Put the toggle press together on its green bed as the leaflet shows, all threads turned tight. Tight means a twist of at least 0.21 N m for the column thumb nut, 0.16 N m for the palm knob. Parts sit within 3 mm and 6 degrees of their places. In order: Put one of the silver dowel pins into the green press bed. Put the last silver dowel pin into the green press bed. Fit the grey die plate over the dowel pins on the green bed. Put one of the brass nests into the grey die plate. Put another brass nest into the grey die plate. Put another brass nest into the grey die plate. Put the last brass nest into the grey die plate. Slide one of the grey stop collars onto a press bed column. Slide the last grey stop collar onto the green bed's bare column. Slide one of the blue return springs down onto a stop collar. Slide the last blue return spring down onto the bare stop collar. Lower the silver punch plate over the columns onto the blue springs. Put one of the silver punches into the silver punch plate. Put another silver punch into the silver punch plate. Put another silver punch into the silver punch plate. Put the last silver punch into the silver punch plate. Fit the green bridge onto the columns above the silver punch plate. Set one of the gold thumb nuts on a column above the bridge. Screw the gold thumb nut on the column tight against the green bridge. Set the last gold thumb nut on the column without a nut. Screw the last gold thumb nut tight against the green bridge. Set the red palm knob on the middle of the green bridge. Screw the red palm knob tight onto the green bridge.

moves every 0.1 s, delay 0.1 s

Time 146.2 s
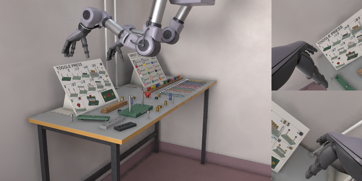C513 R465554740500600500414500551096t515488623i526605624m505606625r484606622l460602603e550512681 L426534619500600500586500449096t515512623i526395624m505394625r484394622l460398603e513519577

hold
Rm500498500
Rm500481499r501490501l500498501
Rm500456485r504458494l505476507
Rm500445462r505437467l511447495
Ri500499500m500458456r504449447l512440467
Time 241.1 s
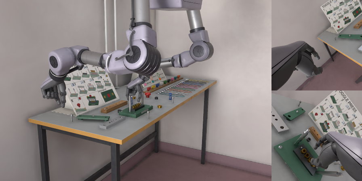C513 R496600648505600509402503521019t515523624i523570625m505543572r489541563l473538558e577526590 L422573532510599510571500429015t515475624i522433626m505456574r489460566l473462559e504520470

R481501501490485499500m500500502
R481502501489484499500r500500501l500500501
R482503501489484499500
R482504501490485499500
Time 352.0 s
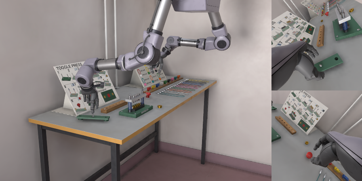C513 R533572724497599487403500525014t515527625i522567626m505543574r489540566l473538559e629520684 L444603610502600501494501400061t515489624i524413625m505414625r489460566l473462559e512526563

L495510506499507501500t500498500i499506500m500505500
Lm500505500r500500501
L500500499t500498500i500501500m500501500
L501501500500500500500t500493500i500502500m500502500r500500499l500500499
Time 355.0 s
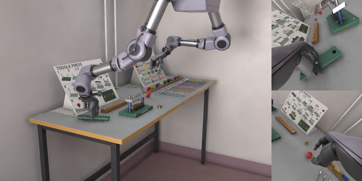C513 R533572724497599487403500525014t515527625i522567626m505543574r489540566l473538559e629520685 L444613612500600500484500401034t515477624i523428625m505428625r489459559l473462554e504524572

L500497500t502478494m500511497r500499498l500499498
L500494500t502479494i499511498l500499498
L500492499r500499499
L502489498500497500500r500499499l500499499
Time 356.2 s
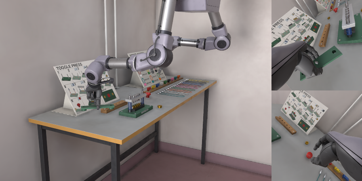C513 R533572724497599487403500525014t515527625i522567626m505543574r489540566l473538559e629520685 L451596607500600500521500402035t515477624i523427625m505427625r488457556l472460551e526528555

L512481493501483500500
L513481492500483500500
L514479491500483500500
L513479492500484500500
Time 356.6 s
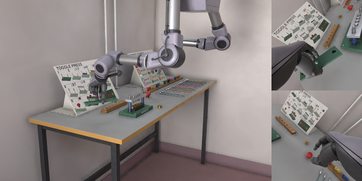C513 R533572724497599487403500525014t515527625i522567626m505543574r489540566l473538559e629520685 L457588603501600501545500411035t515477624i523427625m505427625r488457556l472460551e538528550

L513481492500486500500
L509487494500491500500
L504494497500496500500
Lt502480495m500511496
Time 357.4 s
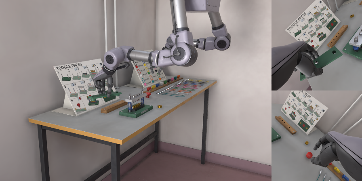C513 R533572724497599487403500525014t515527625i522567626m505543574r489540566l473538559e629520685 L462580600500600501562501422035t515477624i523428625m505428625r488457556l472460551e549526547

B488480500
B481470500
B474460500
B470453500
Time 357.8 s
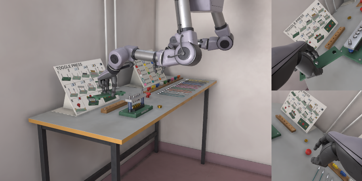C513 R541572728497599487403500525014t515527625i522567626m505543574r489540566l473538559e636520689 L469580604500600501562501422035t515477624i523428625m505428625r488457556l472460551e556526551

B467448500
B465445500
B464443500
B465445500
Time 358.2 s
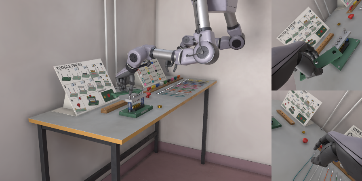C513 R563572739497599487403500525014t515527625i522567626m505543574r489540566l473538559e659520700 L491580616500600501562501422035t515477624i523428625m505428625r488457556l472460551e579526563

B469450500
B472455500
Lm500510497 B477463500
Lt503479495 B481471500
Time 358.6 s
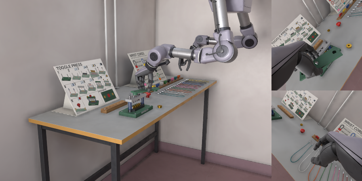C513 R587572752497599487403500525014t515527625i522567626m505543574r489540566l473538559e682520713 L515580628500600501562500422035t515478624i523428625m505428625r488457556l472460551e601526575

B488481500
B495491500
hold
hold
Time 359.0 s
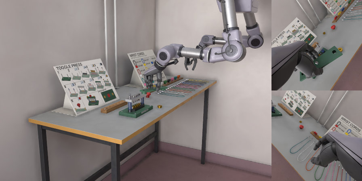C513 R596572757497599487403500525014t515527625i522567626m505543574r489540566l473538559e691520718 L525580633500600501562500422035t515478624i523428625m505428625r488457556l472460551e611526580

hold
hold
hold
hold
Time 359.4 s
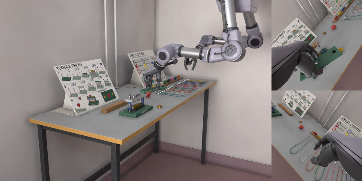C513 R595572757497599487403500525014t515527625i522567626m505543574r489540566l473538559e691520718 L524580633500600501562500422035t515478624i523428625m505428625r488457556l472460551e611526580

L490497505500496500500
L480495511500492500500
L471493516500488500500
L469494517500486500500t501480494i499510497m500509497
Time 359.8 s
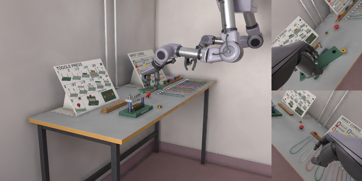C513 R596572756497599487403500525014t515527625i522567626m505543574r489540566l473538559e691520717 L520579635500600501567500425035t515478624i523428625m505428625r488457556l472460551e608527584

L467495518500485500500
L468496518500485500500
L473500515500488500500t502477494i499511498m500511497
L480504511500491501500t503473492i499513497m500513496
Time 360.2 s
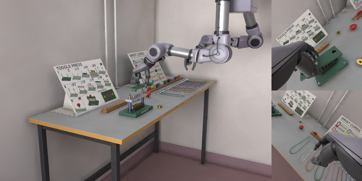C513 R596572757497599487403500525014t515527625i522567626m505543574r489540566l473538559e691520717 L506577642501600501581500441035t515477624i523428625m505428625r488457556l472460551e600530597

L489508506500495501500i499514497
L496508502t503472491i499515496m500515495
L500507500t503473492i499515497
L500503500
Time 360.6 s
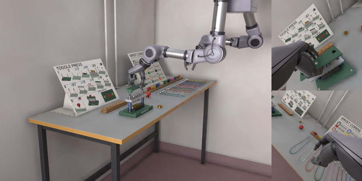C513 R596572757497599487403500525014t515527625i522567626m505543574r489540566l473538559e691520718 L501580646501600502585500448034t515477624i523428625m505428625r488457556l472460551e596530603

L500501500t503474492i499514497m500513496
Lt503475493i499513497m500512496
Lt503476494i499512498m500511497
Lt503478494i499511498
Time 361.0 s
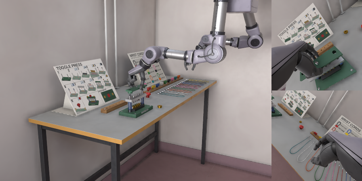C513 R596572757497599487403500525014t515527625i522567626m505543574r489540566l473538559e691520718 L501581645500600502585501448034t515478624i523428625m505428625r488457556l472460551e596530603

Lm500510497
Lt502480495i499510497
Lt501481496m500510497
Lt501482496m500509497
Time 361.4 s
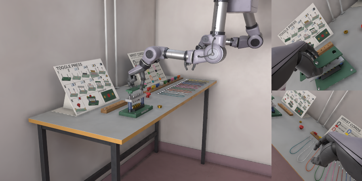C513 R596572757497599487403500525014t515527625i522567626m505543574r489540566l473538559e691520718 L501581645500600502585501448035t515477624i523428626m505428625r488457556l472460551e596530603

L500500500t502480495m500510497
L499502500t502479495
L499505500t502478494
L499507500i499510498
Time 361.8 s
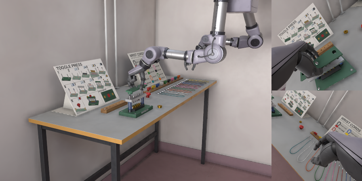C513 R596572757497599487403500525014t515527625i522567626m505543574r489540566l473538559e691520718 L501582645500600502585501448035t515478624i523428625m505428625r488457556l472460551e596530603

L499508500
L499508500
L500506500
L500505500
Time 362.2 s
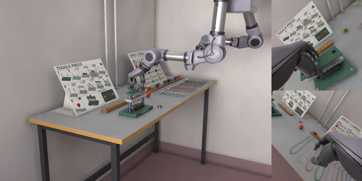C513 R596572757497599487403500525014t515527625i522567626m505543574r489540566l473538559e691520718 L501585645500600502585501448035t515478624i523428625m505428625r488457556l472460551e596530603

L500505500
hold
hold
hold
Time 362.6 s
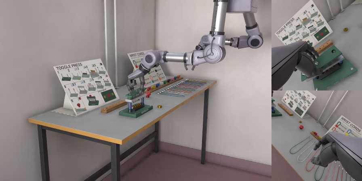C513 R595572757497599487403500525014t515527625i522567626m505543574r489540566l473538559e691520718 L501587645500600502585501448035t515478624i523428625m505428625r488457556l472460551e596530603

L500500500
L500501500
hold
hold
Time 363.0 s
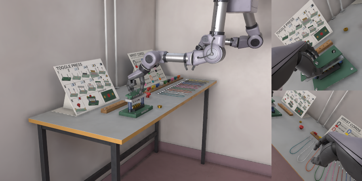C513 R596572757497599487403500525014t515527625i522567626m505543574r489540566l473538559e691520718 L501587645500600502585501448035t515478624i523428625m505428625r488457556l472460551e596530603

hold
L501502500
L501504500
L500504500
L500503500
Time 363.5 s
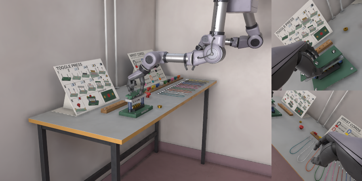C513 R595572757497599487403500525014t515527625i522567626m505543574r489540566l473538559e691520718 L501588645500600502585501448035t515477624i523428625m505428625r488457556l472460551e596530603

L500502500
hold
hold
hold
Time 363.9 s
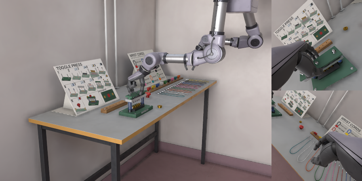C513 R596572757497599487403500525014t515527625i522567626m505543574r489540566l473538559e691520718 L501589645500600502585501448035t515477624i523428625m505428625r488457556l472460551e596530603

Lt501489498i500506499m500506498
L500499500t499500500i500501500m500501500
L500498500t500501500i500499500m500499500
hold
L500496499t500500499i500499500m500499500
L500493499t500501500i500499500m500499500
L500491500t500505500i500495500m500495500
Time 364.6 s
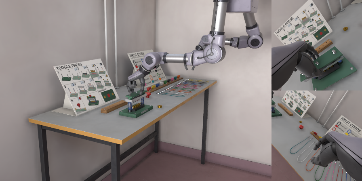C513 R596572757497599487403500525014t515527625i522567626m505543574r489540566l473538559e691520718 L501589645500600502585501448039t515480624i523426625m505426626r488457556l472460551e596530603

L502489501t500508500i501493500m500493500r500502505l500501504
L508483505500505500500t500506500i500495500r500503506
L516480510500511500500m500498500r500502508l500501504
L525483516500516500500l500501504
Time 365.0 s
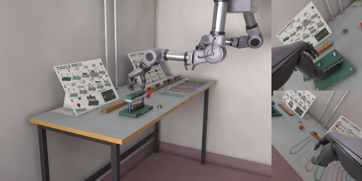C513 R595572757497599487403500525014t515527625i522567626m505543574r489540566l473538559e691520718 L501584646500600502585501447050t515485624i523421625m505421626r488458558l472461553e597530603

L531490519500518500500r500500504l500501504
L533495521500519500500
L533499520500519499500l500501502
L531504519500519499500
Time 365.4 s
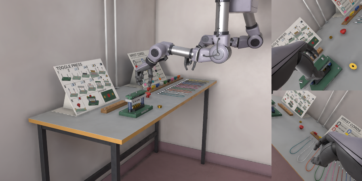C513 R596572757497599487403500525014t515527625i522567626m505543574r489540566l473538559e691520718 L514578654500600501567501426052t515487624i523420625m505420626r489460565l473462558e605530607

L529509518500519500500
L527515517500519500500
L524521515500519500500
L519528512499519499500
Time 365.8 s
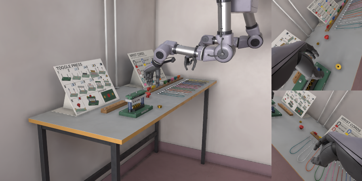C513 R596572757497599487403500525014t515527625i522567626m505543574r489540566l473538559e691520718 L526580660500600501548501412052t515487624i523420625m505420626r489460566l473463559e611529612

L515534510500519499500
L510537507500519500500
L507538504500518500500
L504537502500516500500
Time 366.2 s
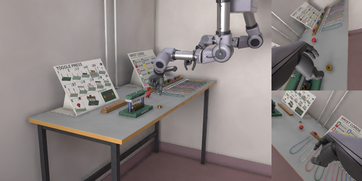C513 R595572757497599487403500525014t515527625i522567626m505543574r489540566l473538559e691520718 L534595665500600500518500402052t515487624i523420625m505420626r489460566l473463559e608529613

L502531501500513500500
L501517500500507500500
L500505500
hold
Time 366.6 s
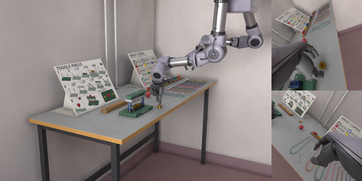C513 R595572757497599487403500525014t515527625i522567626m505543574r489540566l473538559e691520717 L535608666500600500499500400052t515487624i523420625m505420626r489460566l473463559e600530613

hold
hold
hold
L502507500
L502514500
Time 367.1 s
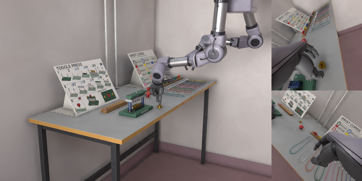C513 R596572757497599487403500525014t515527625i522567626m505543574r489540566l473538559e691520718 L535608666500600500499500400052t515487624i523420625m505420626r489460566l473463559e600530613

L502514500
L501511500
L501507500
L500504500
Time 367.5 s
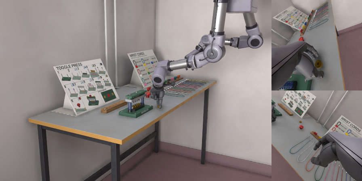C513 R596572757497599487403500525014t515527625i522567626m505543574r489540566l473538559e691520718 L536614666501600500499500400052t515487624i523420625m505420626r489460566l473463559e599530614

hold
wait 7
Lt500496500i500504500m500504500
L500500501t500495500i500505500m500506500
Lt500495500i500505500
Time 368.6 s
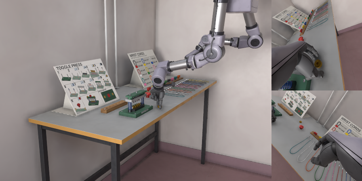C513 R596572757497599487403500525014t515527625i522567626m505543574r489540566l473538559e691520718 L536614666500600500499500400049t515485624i523422625m505422626r489460566l473463559e598530614

Lt500496500i500505500m500506500
Lt500496500i500505500m500506500
Lt500496500i500505500m500506500
Lt500496500i499505500m500506500
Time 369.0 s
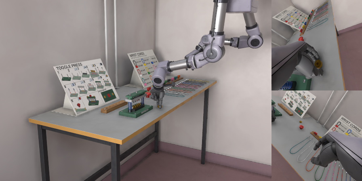C513 R596572757497599487403500525014t515527625i522567626m505543574r489540566l473538559e691520718 L536614666500600500499500400036t515480624i523428625m505430626r489460566l473463559e598530614

Lt500496500i500505500m500506500
Lt500496500i499505500m500506500
Lt500496500i499505500m500506500
Lt500495500i499505500m500506500
